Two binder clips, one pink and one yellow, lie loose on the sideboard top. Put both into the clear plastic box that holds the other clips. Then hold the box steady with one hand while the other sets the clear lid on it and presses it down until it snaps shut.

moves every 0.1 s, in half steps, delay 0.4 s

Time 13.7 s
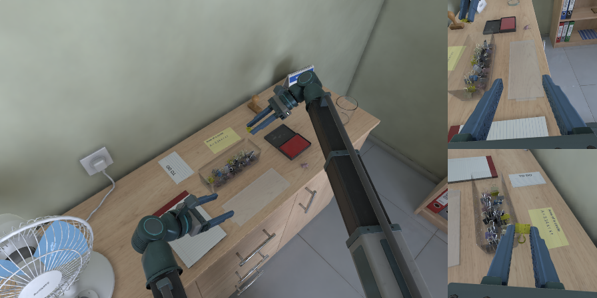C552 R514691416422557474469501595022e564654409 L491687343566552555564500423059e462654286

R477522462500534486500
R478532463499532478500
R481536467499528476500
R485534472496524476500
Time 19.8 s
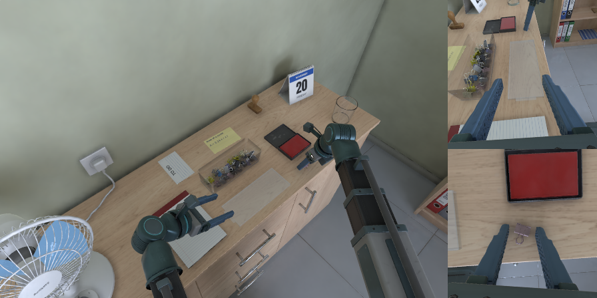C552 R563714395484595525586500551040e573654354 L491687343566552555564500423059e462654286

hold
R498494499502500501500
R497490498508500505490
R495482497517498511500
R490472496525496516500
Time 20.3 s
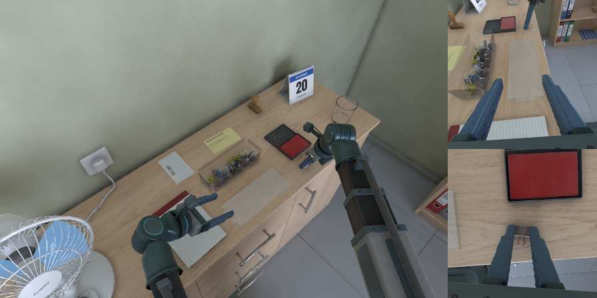C552 R563714395484595525586500551022e573654354 L491687343566552555564500423059e462654286

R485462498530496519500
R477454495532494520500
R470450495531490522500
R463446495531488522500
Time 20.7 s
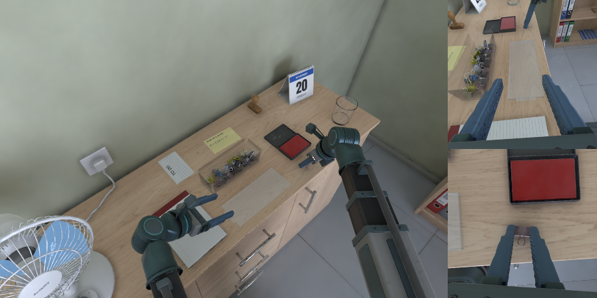C552 R562712395479592533585500552022e575654350 L491687343566552555564500423059e462654286

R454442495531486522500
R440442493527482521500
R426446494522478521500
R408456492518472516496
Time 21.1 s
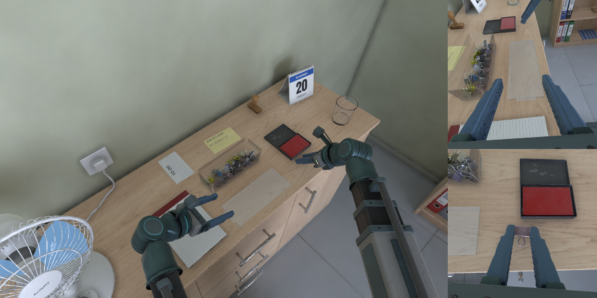C552 R557704394464578551582501557023e578654339 L491687343566552555564500423059e462654286

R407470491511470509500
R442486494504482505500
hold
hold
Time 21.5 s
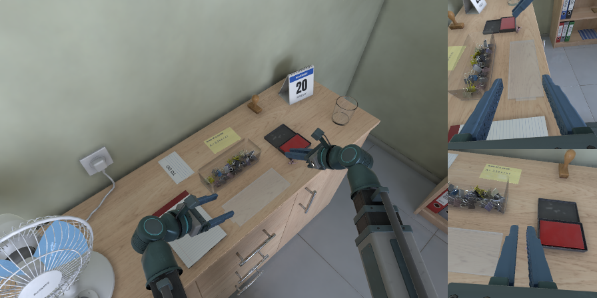C552 R543693393446561557573501568012e577654333 L491687343566552555564500423059e462654286

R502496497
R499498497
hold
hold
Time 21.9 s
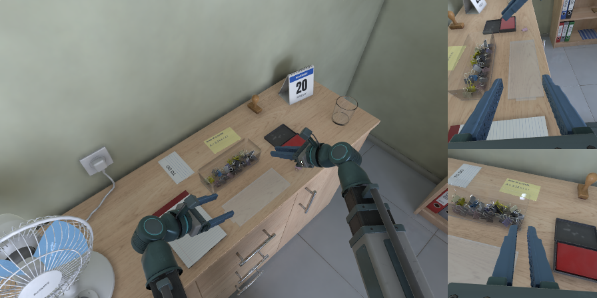C552 R533691393438558553565501576015e573654335 L491687343566552555564500423059e462654286

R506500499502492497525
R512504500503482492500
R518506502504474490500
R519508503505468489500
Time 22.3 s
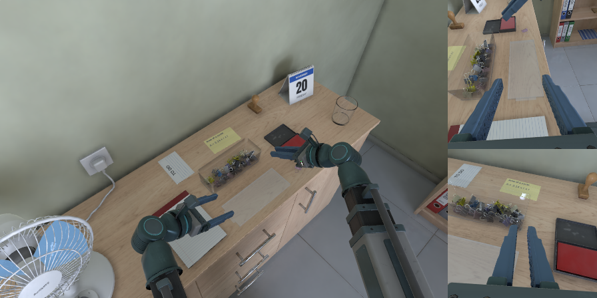C552 R533691393438558553565501576015e572654335 L491687343566552555564500423059e462654286

R521510501505464489500
R521510501506464487500
R522510499506464487500
R522510499506464487500
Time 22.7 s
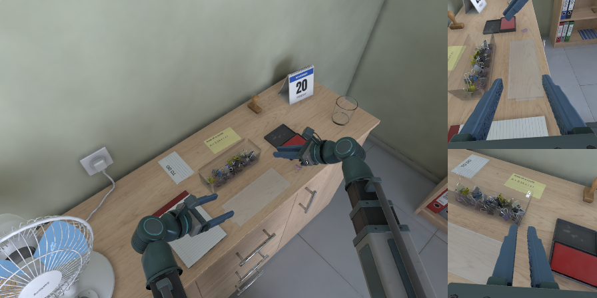C552 R536692393434560545554496584020e576654339 L491687343566552555564500423059e462654286

R521510501506466490500
R521510501506466490500
R521510501507464488500
R521510501508464491500
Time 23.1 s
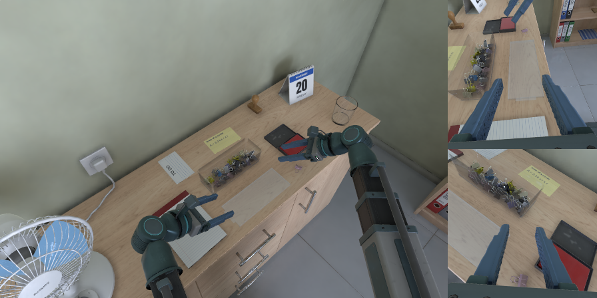C552 R540695394430565530529488595040e582654349 L491687343566552555564500423059e462654286

R521508501508464491500
R521508501508464491500
R521508501510466492500
R521508501510466492500
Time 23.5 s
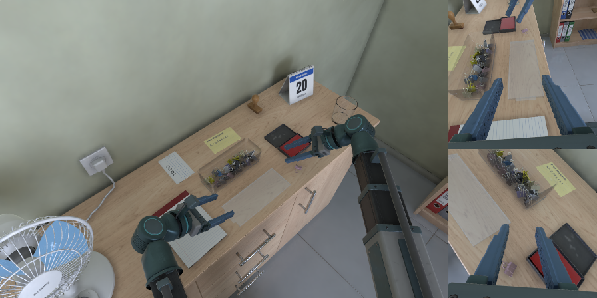C552 R545698394429569515503482598040e586654359 L491687343566552555564500423059e462654286

R521508501510464492500
R519508500510464492500
R519508500510464492500
R519508500509464494500
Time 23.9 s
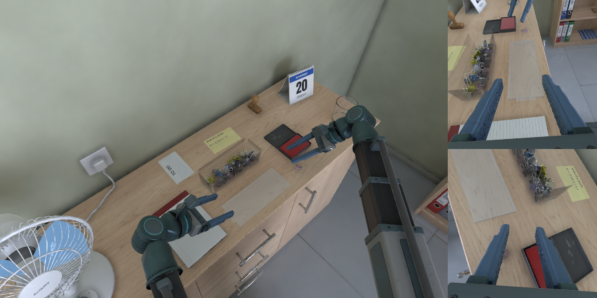C552 R549700395431573502477476594040e589654368 L491687343566552555564500423059e462654286

R521508501509464494500
R521506501510464495500
R519506500510464495500
R519506500510466495500
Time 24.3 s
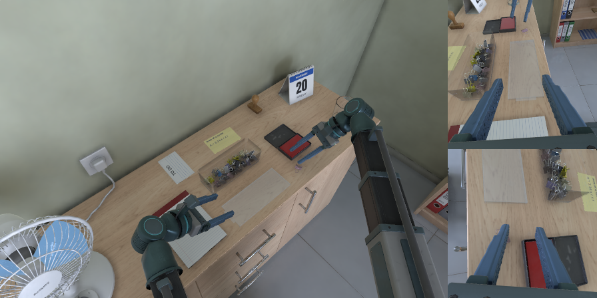C552 R553703395436576489452472583040e590654376 L491687343566552555564500423059e462654286

R517506499509470496500
R513502499507476497500
R507500500
hold
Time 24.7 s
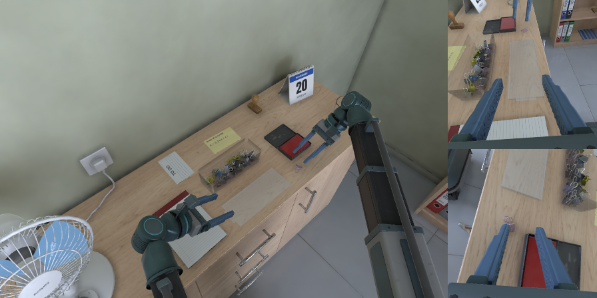C552 R557705396444580479431469565040e590654384 L491687343566552555564500423059e462654286

R502496497500500500500
hold
R499498494501500498500
R493506489498498492500
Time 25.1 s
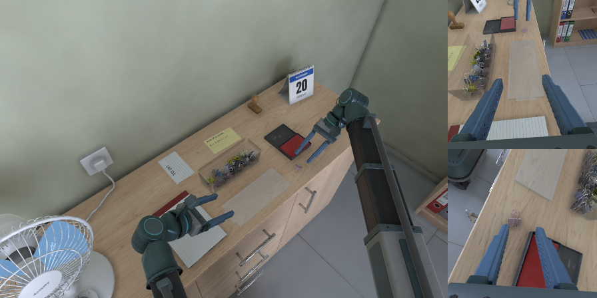C552 R560706396448582474422468554040e589654388 L491687343566552555564500423059e462654286

R489512479497496482500
R488520478497494475500
R488524478499494468500
R492524486503496464500
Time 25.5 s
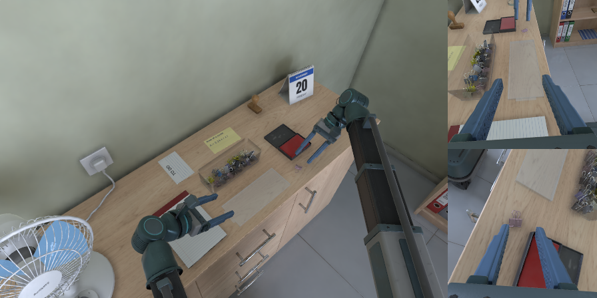C552 R560706396449582474422468554040e589654387 L491687343566552555564500423059e462654286

R496522491506496464500
R499516494508496472500
R499510497508498479500
R501504498506500487500
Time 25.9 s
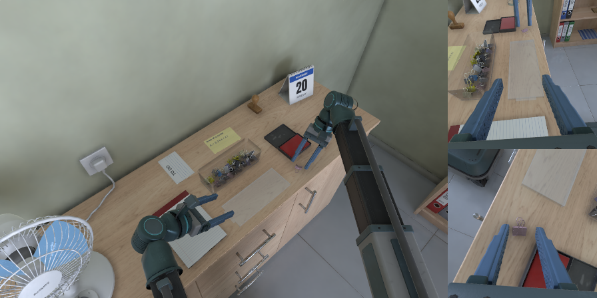C552 R557711392467590471415485551040e579654386 L491687343566552555564500423059e462654286

hold
hold
hold
hold
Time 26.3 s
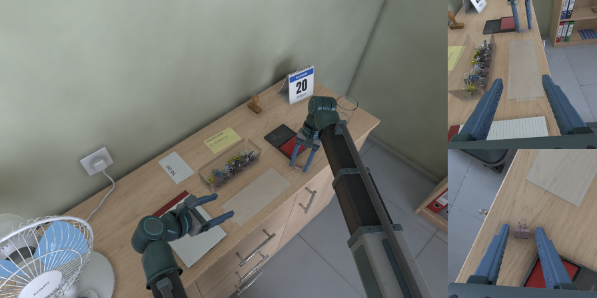C552 R557715391485596475413499549040e568654382 L491687343566552555564500423059e462654286

R499496497502500501475
hold
hold
R501496498
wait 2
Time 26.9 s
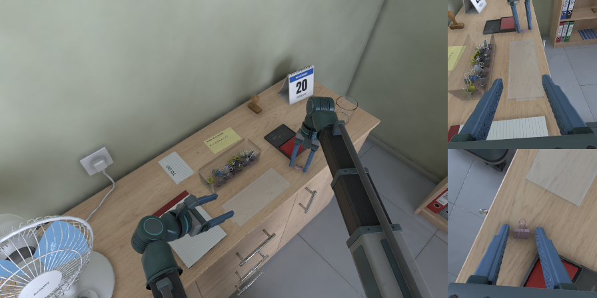C552 R557715391486596476413500549040e567654382 L491687343566552555564500423059e462654286

R499496497499500502500
R497492498497502508500
R495486497494506517500
R492480497495508527490
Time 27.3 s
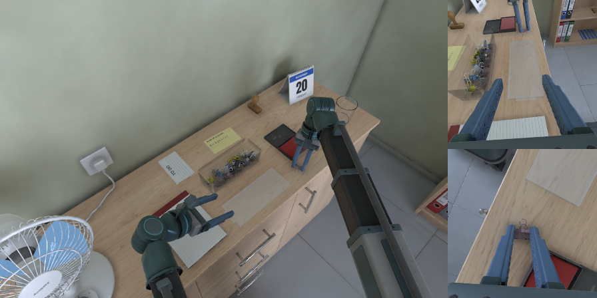C552 R557715391486596476413500549023e567654381 L491687343566552555564500423059e462654286

R488474497496512533500
R485470498498514534500
R481464497498516534500
R478460498495518535500
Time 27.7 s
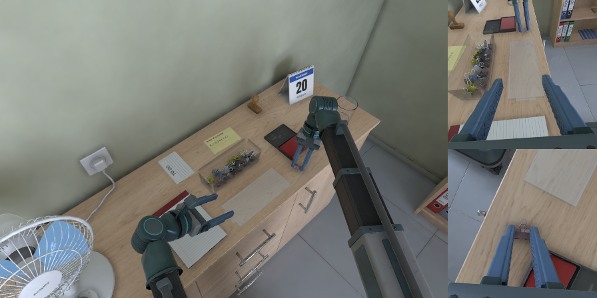C552 R556714391480594474414495551022e570654383 L491687343566552555564500423059e462654286

R476456497491518532500
R470454495481516526500
R465454495473514521500
R462454497472516518500
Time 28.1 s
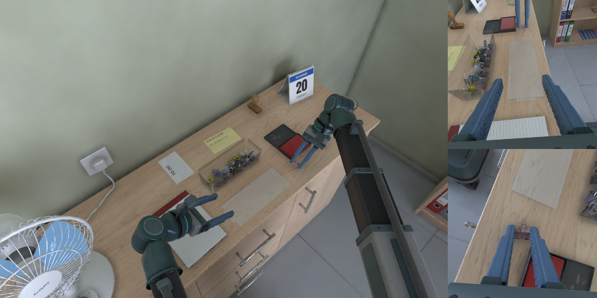C552 R553709391455586475423477559022e580654382 L491687343566552555564500423059e462654286

R457452497474520519500
R451454495472522515500
R446462496470522510500
R443478497471520498500
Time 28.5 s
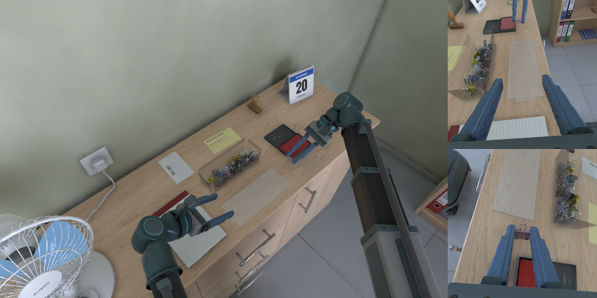C552 R547700391437572472436471571022e584654384 L491687343566552555564500423059e462654286

R442490494472518492500
R439496495479524492500
R439496495487530494500
R438496494494536499500
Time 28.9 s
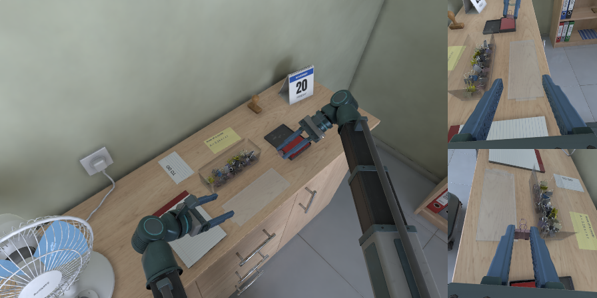C552 R537692391426559469450482585022e582654385 L491687343566552555564500423059e462654286

R437496496498538499500
R437498496500540500500
R437498496498540499500
R439504495500538496500
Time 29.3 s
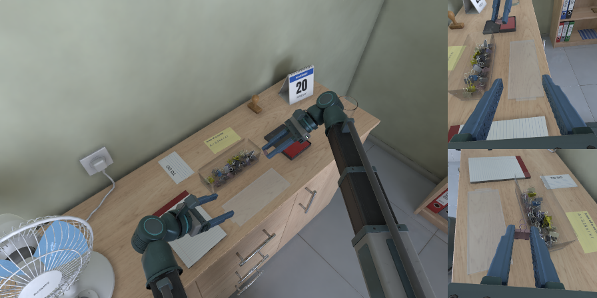C552 R524691391423558473465498594022e572654383 L491687343566552555564500423059e462654286

R443514497501536491500
R448526496499532483500
R455534496498528477500
R462538497497524475500
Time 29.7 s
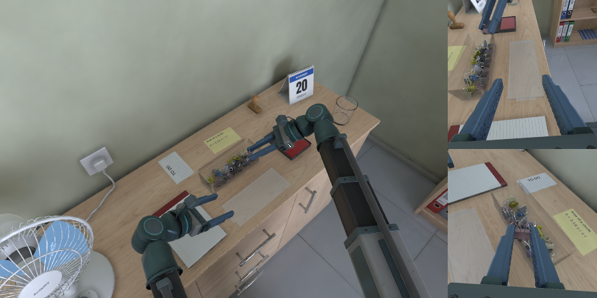C552 R511691390419559494493500600022e563654369 L491687343566552555564500423059e462654286

R469534497497520475500
R478528498497514479500
R483522497496510483500
R492512497497506489500
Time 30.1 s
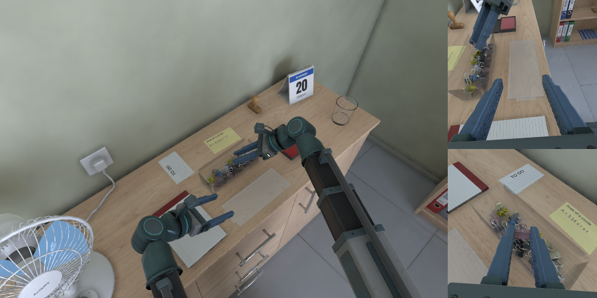C552 R500697390427568512516501599022e550654358 L491687343566552555564500423059e462654286

hold
hold
hold
R499496497
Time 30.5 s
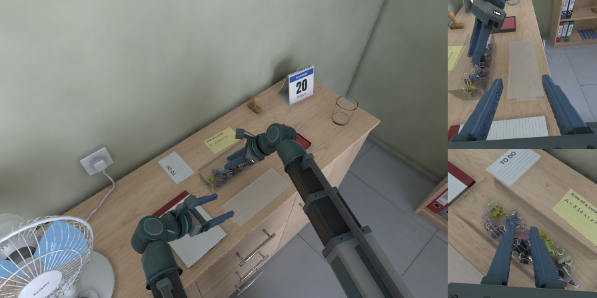C552 R494704390440578517528500596022e539654355 L491687343566552555564500423059e462654286

hold
R499496497500500500518
R501496498
hold
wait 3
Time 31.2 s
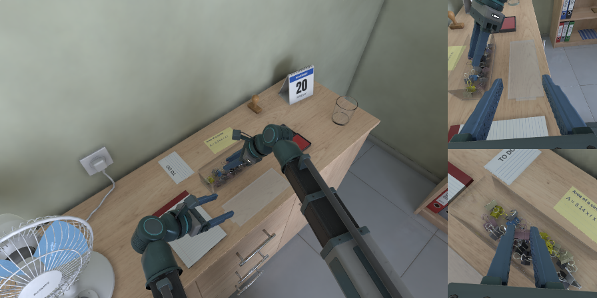C552 R494704390442580518529500596022e538654355 L491687343566552555564500423059e462654286

R504492500502496504500
R512482507505490510500
R521472516507482516500
R529466521509476520500
